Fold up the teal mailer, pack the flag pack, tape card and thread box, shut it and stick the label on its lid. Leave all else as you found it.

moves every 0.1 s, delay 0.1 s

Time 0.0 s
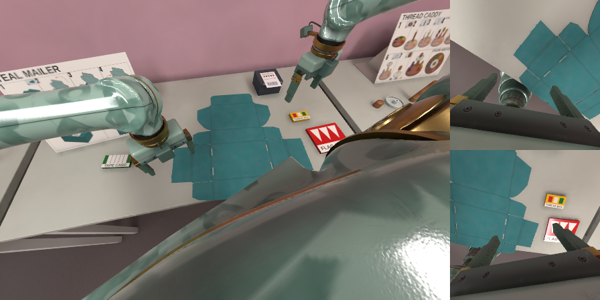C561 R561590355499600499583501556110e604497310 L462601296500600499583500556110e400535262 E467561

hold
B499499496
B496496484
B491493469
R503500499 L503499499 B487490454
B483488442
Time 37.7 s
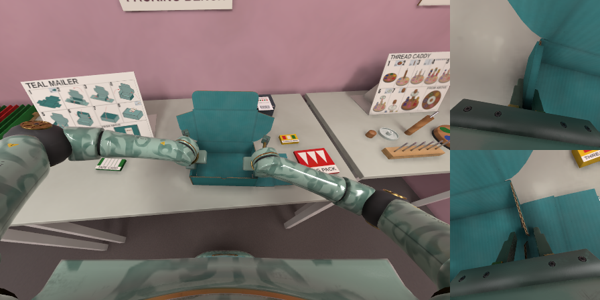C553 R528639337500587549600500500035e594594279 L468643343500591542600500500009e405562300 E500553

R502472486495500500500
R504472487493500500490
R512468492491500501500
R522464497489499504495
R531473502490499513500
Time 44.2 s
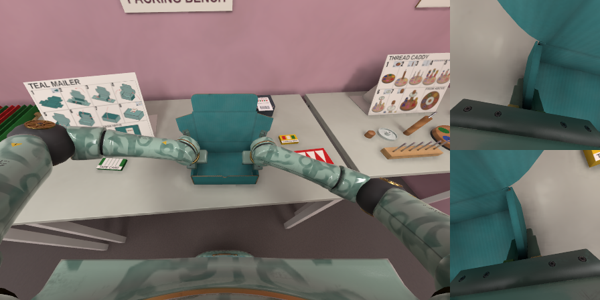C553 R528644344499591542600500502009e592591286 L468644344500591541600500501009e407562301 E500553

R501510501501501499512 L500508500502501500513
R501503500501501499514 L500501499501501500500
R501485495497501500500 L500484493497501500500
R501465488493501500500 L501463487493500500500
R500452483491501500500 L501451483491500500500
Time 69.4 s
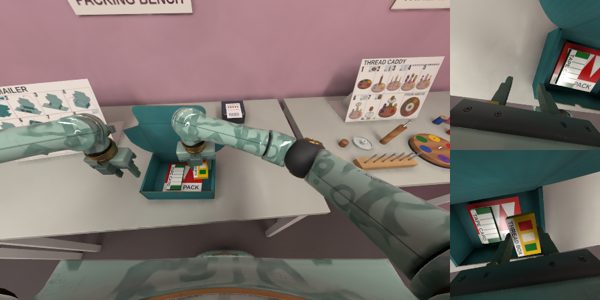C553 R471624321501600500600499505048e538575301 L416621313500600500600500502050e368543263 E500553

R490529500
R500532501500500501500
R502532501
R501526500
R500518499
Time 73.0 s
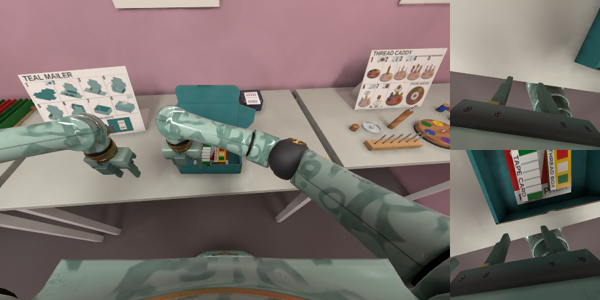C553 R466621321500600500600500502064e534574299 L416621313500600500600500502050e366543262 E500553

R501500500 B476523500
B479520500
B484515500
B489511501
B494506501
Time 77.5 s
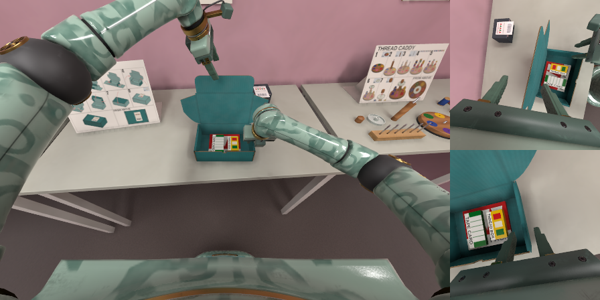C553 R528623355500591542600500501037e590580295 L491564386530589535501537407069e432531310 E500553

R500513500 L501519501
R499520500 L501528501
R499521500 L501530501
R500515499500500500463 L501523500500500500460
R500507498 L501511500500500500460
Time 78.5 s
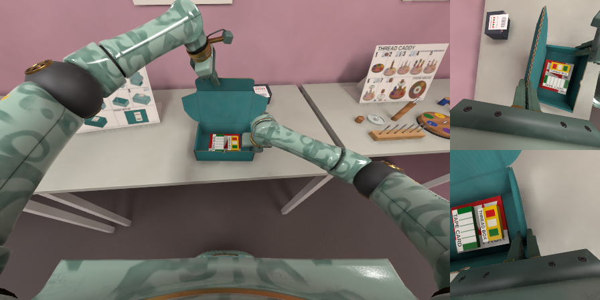C553 R528633355499591542600500501009e589584292 L491578387530589534501535406002e432539311 E500553

L499501501516500500500
L499504502523499500500
L499505504525499500500e471512493
L499507506525500500500e478514494
L499509507524500500500
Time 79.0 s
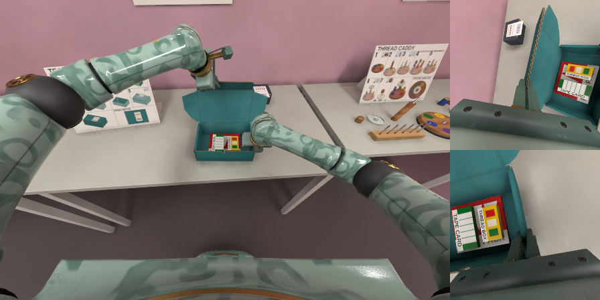C553 R528633355500591542600500501009e589584293 L491581388530571564501567425002e418545308 E500553

L499511508524499500500
L499512509524499500500
L499514510524500501500
L499515510523500501500
L498516510522499500500
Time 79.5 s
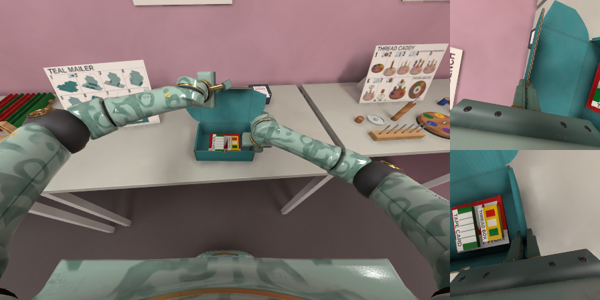C553 R528633355499591542600500501009e589584293 L492586393531535589501593463002e415562304 E500553

L498517510521499500500
L497518510521499501500
L497518510521498501500
L497519509521498500500e525529489
L497520509521498501500
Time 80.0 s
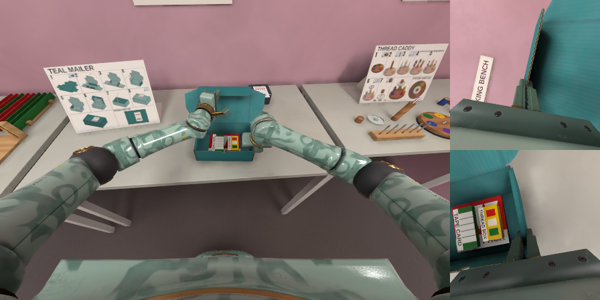C553 R527633355499591542600500502009e589584293 L491594399530494595501600506002e424582297 E500553

R501500500 L499512502512499501500
L499498490495499500500
L498487480484499500500
L499482475482500500500
L500481472483501500500
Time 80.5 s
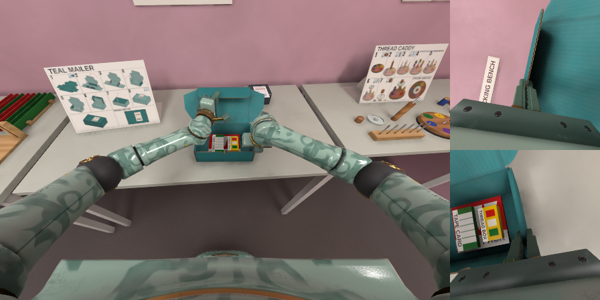C553 R528633355499591542600500501009e589584293 L491591393529500596500600500002e420583295 E500553

L500482469483501499500
L500485467483500499500e480484502
L500487465483500500500
L500491472487500500500
L500496486494500500500
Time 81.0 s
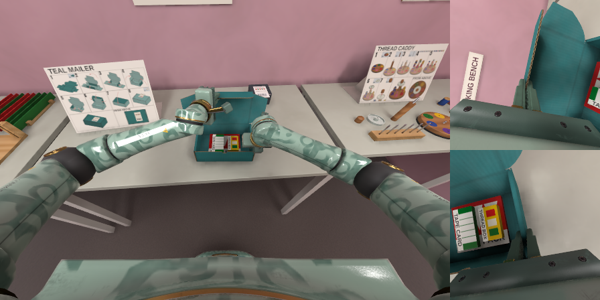C553 R528633355499590543600500501009e590584292 L491584376529529591501595470002e410576295 E500553

hold
hold
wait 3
L500498499
hold
hold
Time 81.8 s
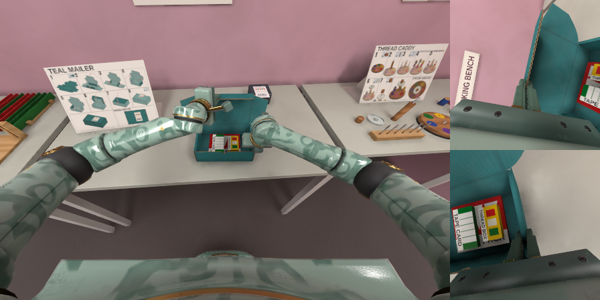C553 R528633355499590543600500502009e590584292 L491584375529530591501595468002e410576295 E500553

R500500499499500500527 L500498499501501500540
L500498499501500500540
L500499499500500500540
L500500499
R500495500 L498499496
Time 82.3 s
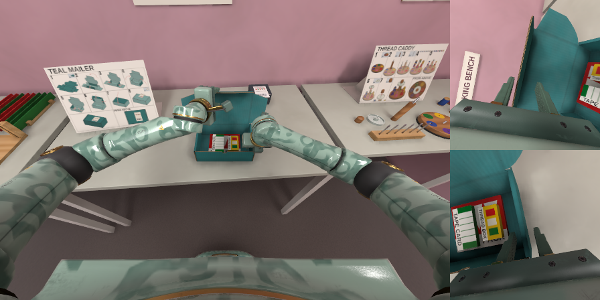C553 R528633355499591542600500502036e589584292 L491583375530530591501595469044e410576295 E500553

R500476500 L493494481
R501456500500498500509 L486489467498500499503
R509453504502487502500 L473491471488500496500
R518461509503475504509 L463497482477501492500e462475490
R523466512504469505500 L459499488471502489500
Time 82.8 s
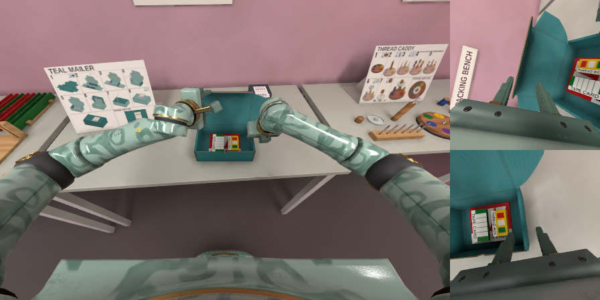C553 R532615357488589543598503520054e598576293 L481580364532543584506588453047e398572291 E500553

R523466512504467505510 L458499489469501489513
R522466511504467505500 L457501496469501489500
R523466510504467505509 L457503506469501489512
R523466510504467505500 L458504514469501488500
R522468512504468505500 L461504518470501488500
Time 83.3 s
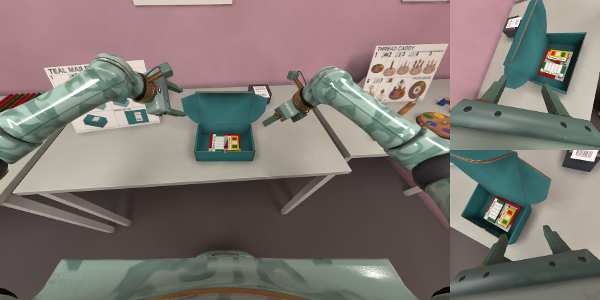C553 R544596363455583532568508573073e610567289 L458582364546573550520546414072e384557285 E500553

R513477523504471504500 L472507525473501489500
R503487534504475503500 L486510531476501491500
R497495534503481503500 L495511530482501493500
R496498527502486502500 L498508524487501495503
R497498522502489501500 L499506518490500497500
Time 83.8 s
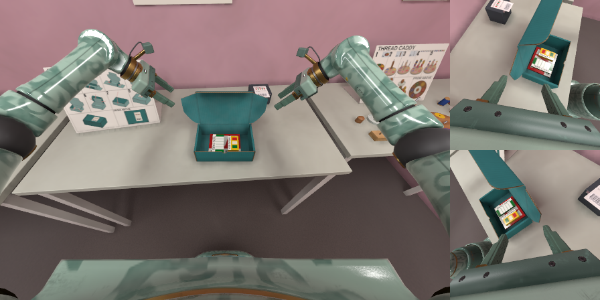C553 R547589378439578514531507595073e596561301 L449586378560578518522506403075e399553298 E500553

R497498521502490501500 L499506518490499497500
R497499517501491500500 L499506515492499498500
L500504507496500499500
R499500501
hold
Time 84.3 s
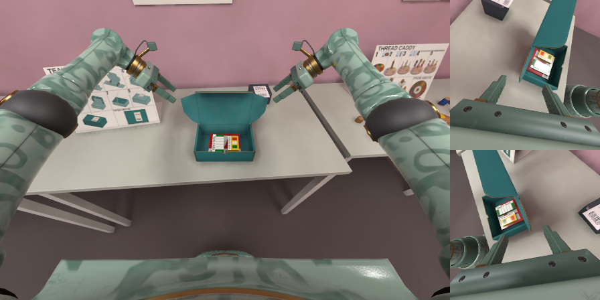C553 R546589385437577508519506598073e583553308 L449588384563577509521494402075e414549306 E500553

hold
hold
hold
R499500499 L500500500
hold
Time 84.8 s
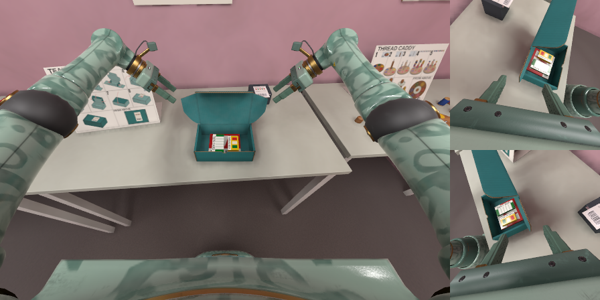C553 R545589385437577508520505598073e583553309 L449588384563577510522495403075e414549306 E500553

L500500500
L500500500
hold
R499500499 L501500499
R491510499 L509510498
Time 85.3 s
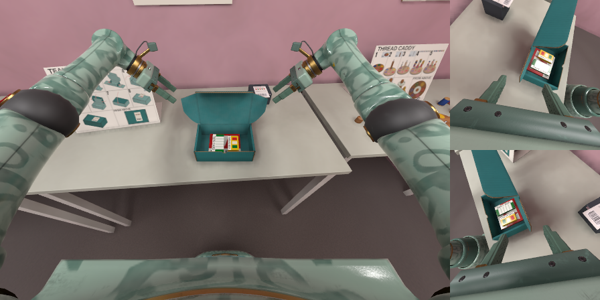C553 R545589385437577508520505598073e583553309 L449589384563577510522495403075e415549307 E500553

R482521499501500500500 L517521498
R478527499 L521526498501499500500
R479526498501499500460 L521526497501499500460
R486516498501499500460 L513516497501500500460
R495505499500500500460 L505505498500500500460
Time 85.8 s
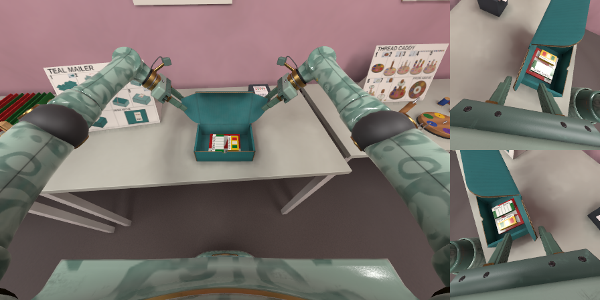C553 R536601384437577509519504598033e579560308 L458601383563577511522496403035e416556305 E500553

R500499499500500500467 L501499499500500500465
R500499499
hold
hold
hold
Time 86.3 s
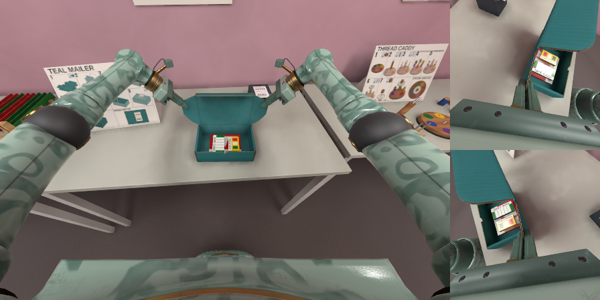C553 R535601384437577508518504598002e579560308 L458601383563577511522496403002e416556305 E500553

R500499500501502500500 L500500499500499500500
R499500497502509500500 L500500497502492500500
R498500492503516500500 L502500493503484500500
R497501488504520500500 L503500489504479500500
R496501487504521500500 L503500488504478500500e462504478
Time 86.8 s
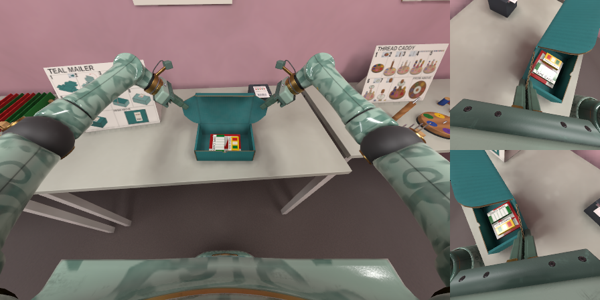C553 R535601382441577524538500592002e591568301 L459601381558577527541500409002e402561299 E500553

R496501487504522501500 L503501488504478500500e470499482
R495502488504522501500 L504501488504478499500
R495502489504521501500 L505501489504479499500
R495503490505521502500 L506501490504479499500
R494503490505521502500 L506502490504478498500
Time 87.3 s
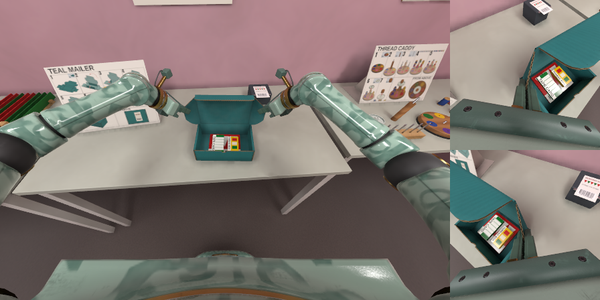C553 R532602376455572553572494569002e602575291 L462601375542572554575506434002e391561290 E500553

R494503490504521502500 L506503490504479497500
R493503491505521503500 L506503491505479497500
R493504492506521504500 L507503493506479497500
R493504493506521504500 L508503493506479496500
R493504493506521504500 L508503493506479496500
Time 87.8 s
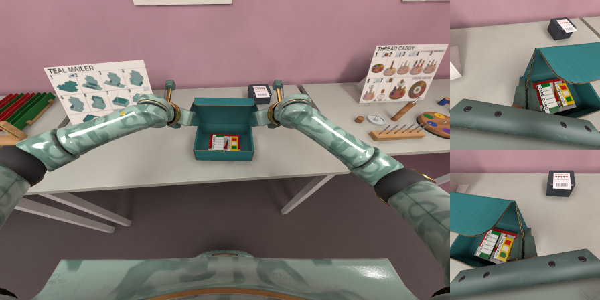C553 R529603371478564574594494534002e597585287 L465603370520564574595506470002e394570289 E500553

R493505492507520505500 L507504492507480495500
R493507491509519505500 L507505491509481494500
R493508490511518506500 L507507490511482494500
R494509490513517506500 L507508490513483494500
R496512489515512505500 L505511489516488496500e515525488
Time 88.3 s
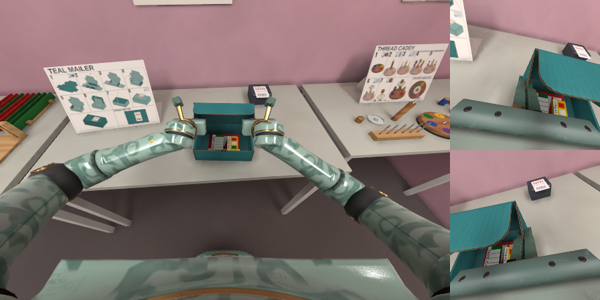C553 R525607366501547588600502498002e583599280 L469606365496548588600498506002e406586287 E500553

R499515487519506503500 L502513487519494498500e505518485
R502516487520499499500 L499514487520501502500e495511485
R504516489518493495500 L496514489518507506500
R504512493511493495500 L496510493512507506500
R502506496504497497500
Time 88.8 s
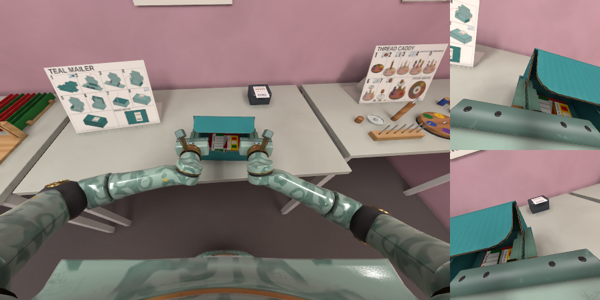C553 R526614361498518598600501501002e590602271 L469613360499518598600500501002e403590280 E500553

hold
L500500500
R500501500 L500500500500499500516
hold
L500499499
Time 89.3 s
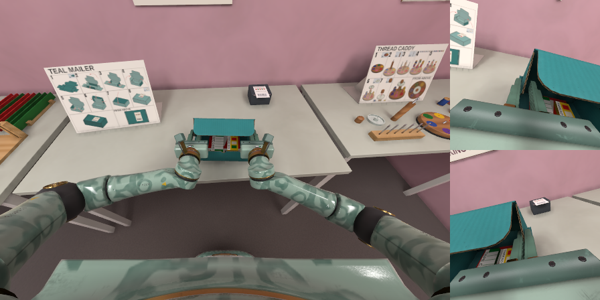C553 R525614360498517599600500502002e590602271 L469614360498518598600500502018e404591280 E500553

R501501500 L500497486
L500494467500500500506e491506486
L493490468495506506500
L482486483489514514506
L475485493485519518500
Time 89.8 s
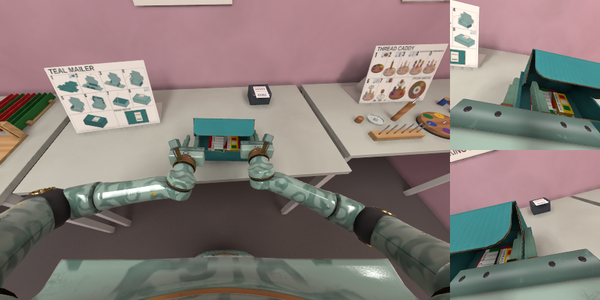C553 R525614360498517599600500502002e590602271 L466610349506526596599509492030e393586276 E500553

L474484495483520519511
L484480497483520519500
L499474499483520519510e484447513
L507471500483520519500e496449520
L509470501483520519509
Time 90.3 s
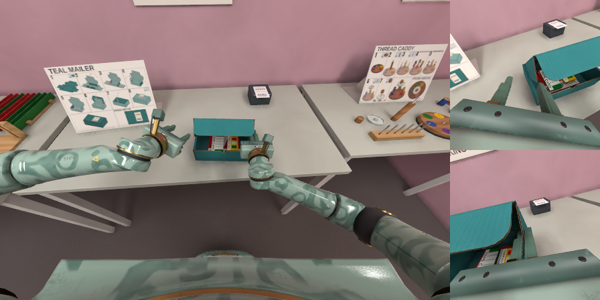C553 R526614360498517599600500502002e590602271 L460598347524558578581533451051e380558280 E500553

L511472501483520519500
L515474502483520519500
L525483506483520519500
L538493511483519519500
L545500514484519519500
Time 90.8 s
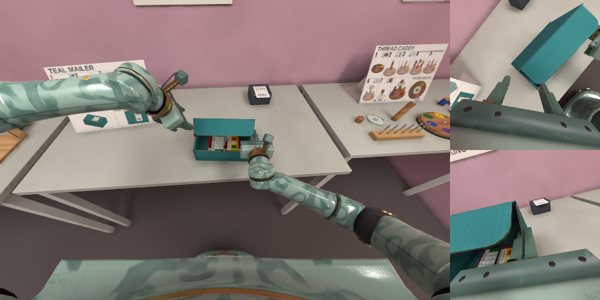C553 R526614360498517599600499502002e590602271 L471588350521586546543534416060e394538296 E500553

L547501514484519519500
L546500514484519518500
L545499514484518518500
L547501510489513513500
L549504504495507506500
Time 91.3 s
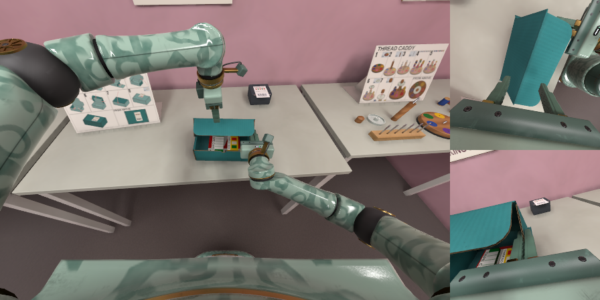C553 R525614360498517599600500502002e590602271 L496588358501599515504515401060e434532311 E500553

L535514501
L514523501500500500500
L501526501
R500501500499500500516 L499522500
L500514500
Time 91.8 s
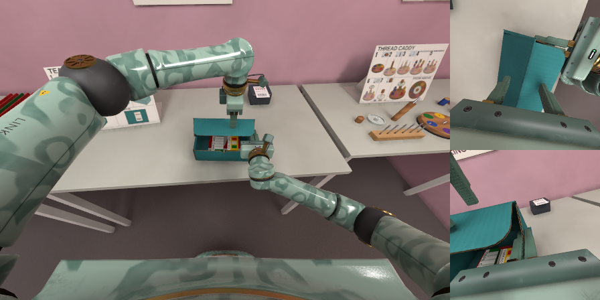C553 R526614360498517599600499502002e590602271 L505598358500599513502513401060e446538311 E500553

hold
R500499500
hold
R500496486
R500493466500500500504e509504482
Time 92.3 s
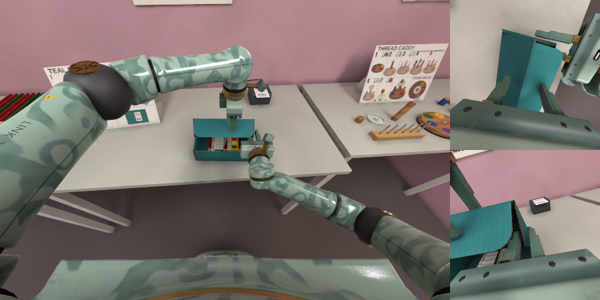C553 R526614358498518598600500502018e591602270 L505600358500599513502513401060e445539311 E500553

R508495468492495499500e524493487
R517499485480488497505e539475501
R523502495473484495500e546461511 L500501500
R524502496472483494507e545452514
R522501497472482493500
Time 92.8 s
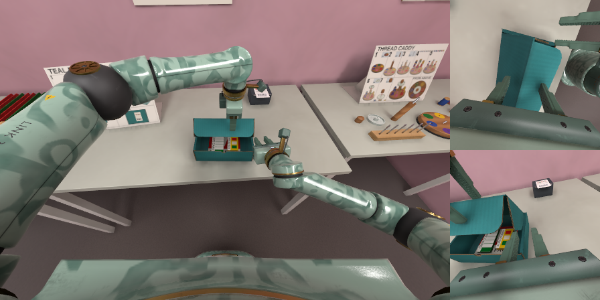C553 R534613349481550585597497523034e610589270 L505600358500599513502513401060e445540311 E500553

R519501499473481492509
R513501503475481489500
R507502508478479486509
R503502510479478485500
R502502510480478484509
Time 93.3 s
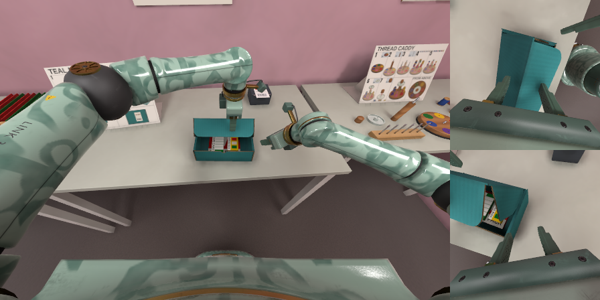C553 R540615352473585546580494559052e614569283 L505600358500599513502513401060e445540311 E500553

R503502510480478484500
R504501510480478484510
R500501510485476490500
R495503511492475498509
R490506512498474506500
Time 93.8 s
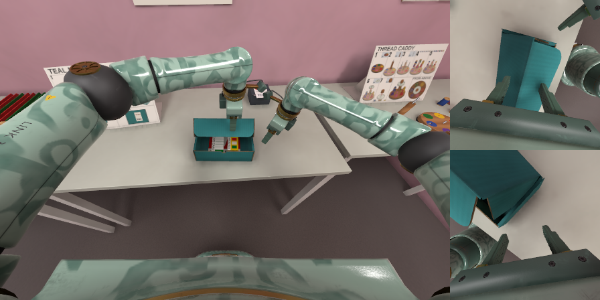C553 R540616358480598509546501589080e600563298 L505600358500599513502513401060e445540311 E500553

R486507512503473512510
R485507512505472516500
R485508512505472517500
R485513509504480512500
R486520503
